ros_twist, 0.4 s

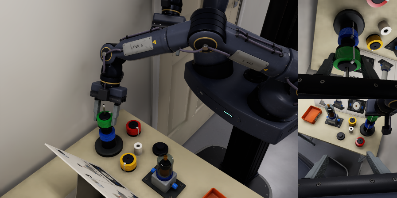R 275 -194 1098, 48 38 -79, 62 -78 0, 86. L 549 -156 942, 38 26 -89, -55 84 1, 55. Base. Camera 822 477 1622, -44 -61 -66, -82 58 1

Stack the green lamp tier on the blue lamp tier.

right_twist: {linear: {x: 0.001, y: -0.001, z: 0.000}, angular: {x: 0.00, y: 0.00, z: 0.00}}
right_gripper: {position: 0.086}
left_twist: {linear: {x: -0.002, y: 0.001, z: -0.067}, angular: {x: 0.00, y: 0.00, z: 0.00}}
left_gripper: {position: 0.049}
cmd_vel: {linear: {x: 0.000, y: 0.000}, angular: {z: 0.000}}
